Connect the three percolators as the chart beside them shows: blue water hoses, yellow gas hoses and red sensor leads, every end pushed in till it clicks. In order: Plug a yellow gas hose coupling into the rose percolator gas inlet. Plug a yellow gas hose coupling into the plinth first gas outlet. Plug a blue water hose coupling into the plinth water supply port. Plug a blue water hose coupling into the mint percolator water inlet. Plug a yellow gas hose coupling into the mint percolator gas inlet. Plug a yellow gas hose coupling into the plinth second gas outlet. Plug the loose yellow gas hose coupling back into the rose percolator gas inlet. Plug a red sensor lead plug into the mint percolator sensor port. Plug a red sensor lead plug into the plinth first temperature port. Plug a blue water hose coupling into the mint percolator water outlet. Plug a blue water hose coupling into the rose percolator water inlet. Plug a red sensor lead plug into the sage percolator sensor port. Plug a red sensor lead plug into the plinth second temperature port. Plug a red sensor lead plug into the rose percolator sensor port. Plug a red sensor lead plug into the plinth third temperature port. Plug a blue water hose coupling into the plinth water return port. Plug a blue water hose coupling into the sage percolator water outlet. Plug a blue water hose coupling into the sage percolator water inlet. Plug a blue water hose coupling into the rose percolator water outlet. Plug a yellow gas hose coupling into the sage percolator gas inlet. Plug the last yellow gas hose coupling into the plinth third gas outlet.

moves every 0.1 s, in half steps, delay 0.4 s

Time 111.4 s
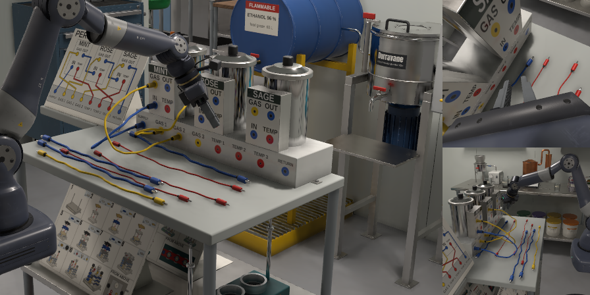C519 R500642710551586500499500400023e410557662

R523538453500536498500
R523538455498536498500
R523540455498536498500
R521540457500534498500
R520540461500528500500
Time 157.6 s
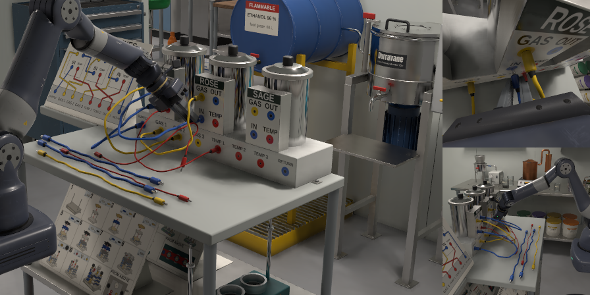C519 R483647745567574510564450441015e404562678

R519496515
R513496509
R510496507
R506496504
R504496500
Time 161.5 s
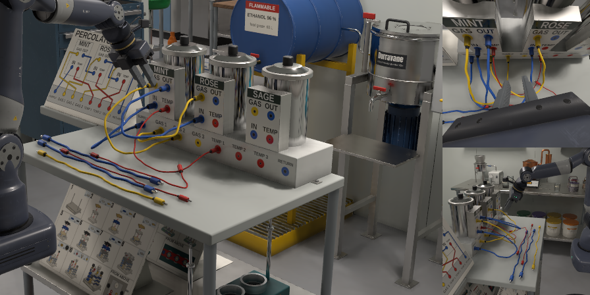C519 R449619738536587534586483452027e384546649

hold
R498498498500500502500
R500500498
hold
hold
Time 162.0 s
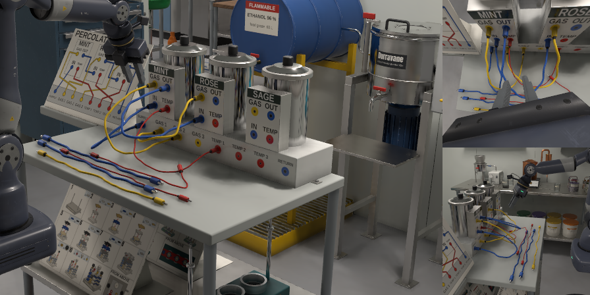C519 R442617736518588543592500462027e383545645

hold
R500502500
hold
R502500498
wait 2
R509502487502496500495
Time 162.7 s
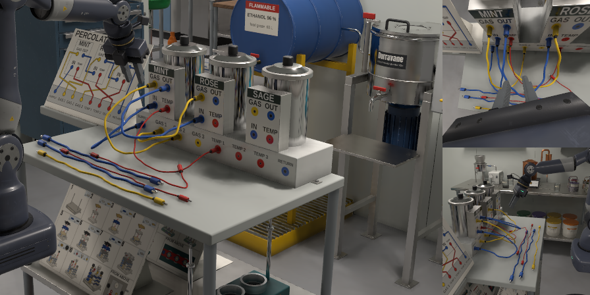C519 R442617736518588543592501461027e383545645

R524506470502492500500
R543512451502488500500
R556516437502484500500
R566518426504480498500
R569520422504478498500
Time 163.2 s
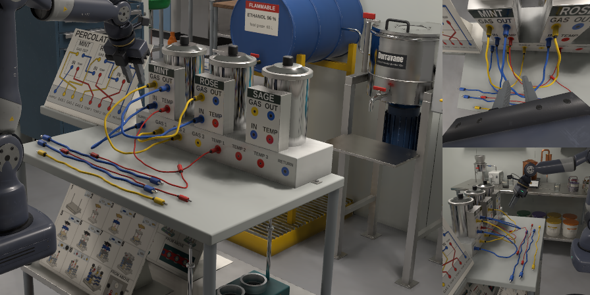C519 R444618734517588544593501463022e383545644

R568526426504478500500
R566536432504478500500
R557556446502476498500
R548572463502476498500
R537586482502480498500
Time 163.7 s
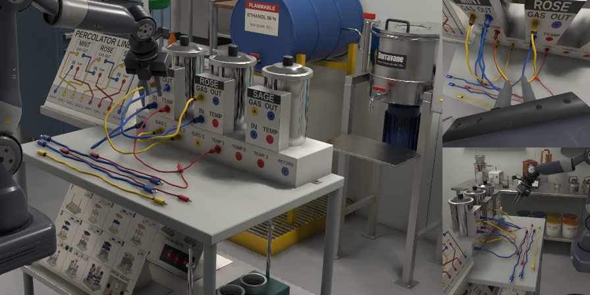C519 R459622718510587549598501478022e388545642

R528592498502482500500
R515590517500488500500
R506584532500494498500
R499574542
R497568542
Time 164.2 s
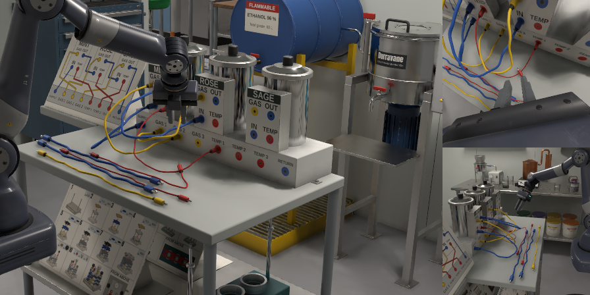C519 R474641706499585553600501501022e409552647

R498550532
R497534520
R498514508
hold
hold
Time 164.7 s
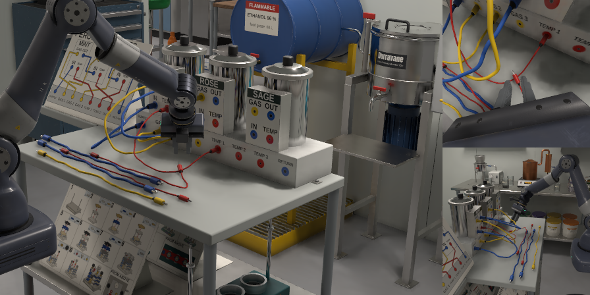C519 R475662715497585553600500506022e420560656

hold
hold
hold
R498498500
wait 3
R498500498506496502500
R498504496512490501500
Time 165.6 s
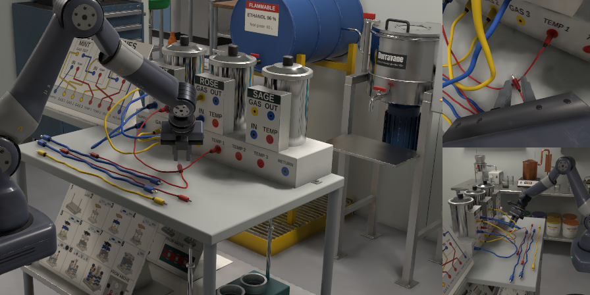C519 R475665717497585553600500505022e421561657

R498510494518484503500
R496512494522480503500
R496516496520484503500
R496520496514488501500
R498520498
R500516498502498500500
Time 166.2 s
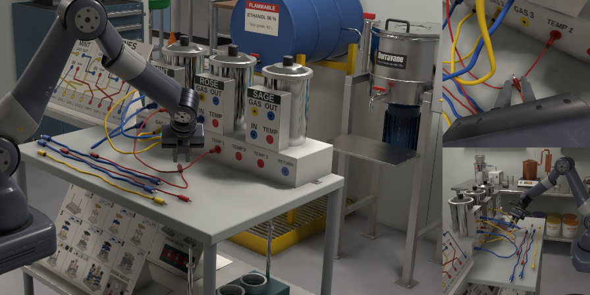C519 R475667717490579561599501515022e426564655

R498512498
R498506498
R498502500
R500500500
hold
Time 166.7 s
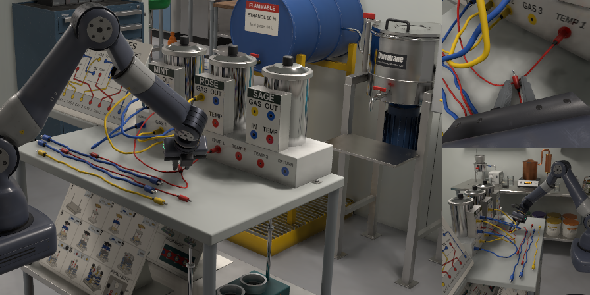C519 R475672716485573567598500522022e431567656

R500498498500500500478
hold
hold
hold
hold
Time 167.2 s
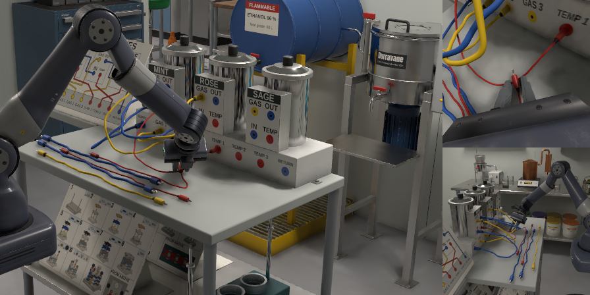C519 R475673716485573567598500522022e431568656

R498494498496500500500
R500488496490500499500
R500478492482500495500
R501466486478500495500
R504448474480500495500
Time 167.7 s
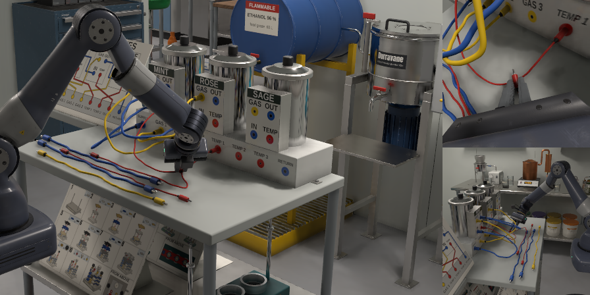C519 R475672716485573566598500522011e431567656

R508440461486502497500
R513452455494506498500
R521476457498514500500
R528500464500522500500
R534514470500530500500
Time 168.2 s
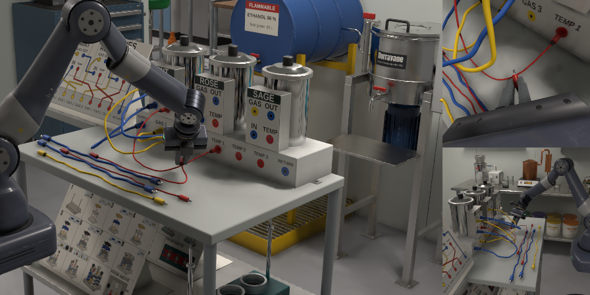C519 R475663712488584554598500522011e422560653

R537506478500534500500
R537486480500536500500
R537470480500538500500
R541460478500538498500
R542456473500536498500
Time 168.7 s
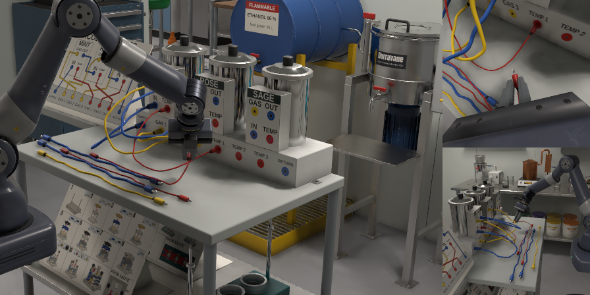C519 R483661702498584554600501502011e421559649

R542454471500536500500
R548448465500538500500
R552442461500536500500
R553440455500536500500
R555436449500536500500
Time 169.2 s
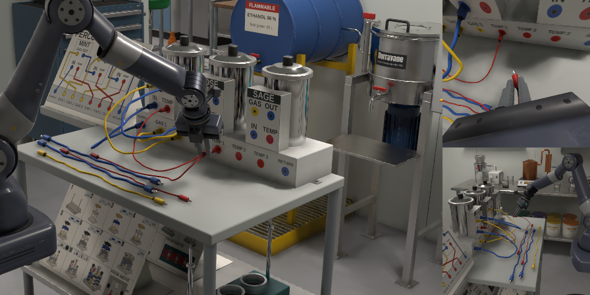C519 R494651696517584551595500468011e417555645

R557434445498534500500
R559432440498532500500
R557434441500530500500
R557434441500528498500
R558432438500526498500
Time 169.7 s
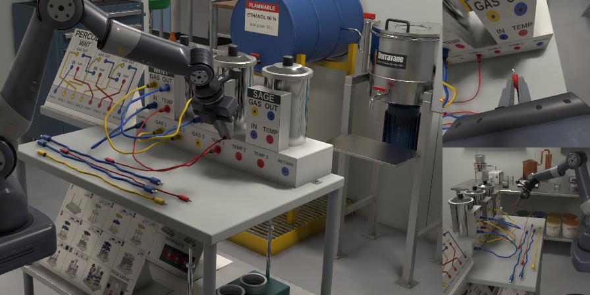C519 R509635684533585542578501437011e414554641

R556432439500526500500
R556434439500526500500
R556434439500526498500
R557440441500526500500
R555448447500526500500
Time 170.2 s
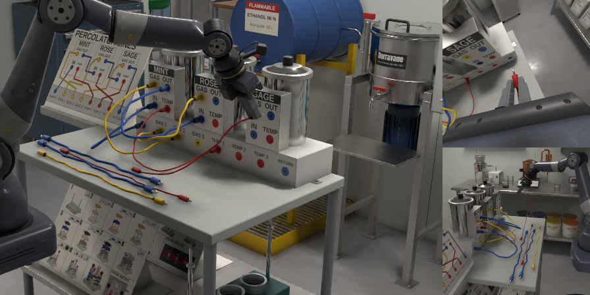C519 R525617668543585532558501419011e418556638

R540472468500520498500
R518500495
R492530527500496500500
R471554550500486500500
R458562563500478500500
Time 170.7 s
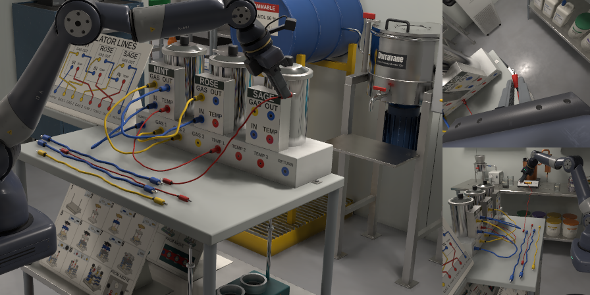C519 R541601652549585520537501407011e429562636

R450564567500474500500
R450566569500474500500
R450566569500474500500
R450566569500474500500
R450564565500474500500
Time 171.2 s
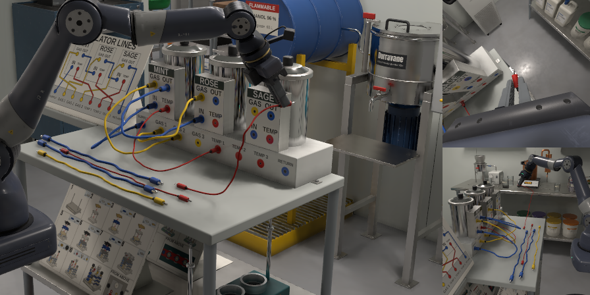C519 R536613663547585525546501411011e424559639

R456566561500476500500
R463570556500478500500
R483566549502484502500
R500554538502492502500
R510536527500496500500
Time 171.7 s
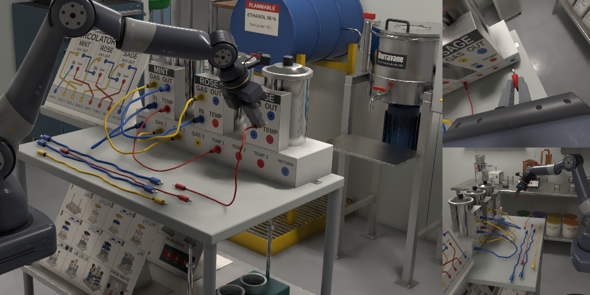C519 R522632681540585535566500425011e421557644

R513518519
R509506510
hold
hold
hold
